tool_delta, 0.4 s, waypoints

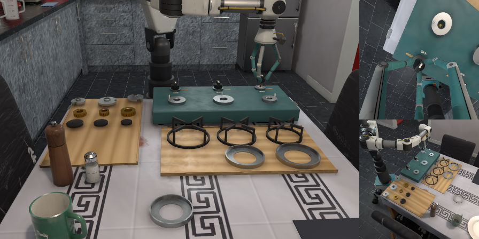R 335 444 1301, 0 100 0, -100 0 -5, 25, tips 0 -19 198, 16 10 199, -16 10 199. Base. Camera 549, 0 44 90, 100 -1 0

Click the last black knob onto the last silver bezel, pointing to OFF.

R500500509500501499485t500526490i467478483m533478483
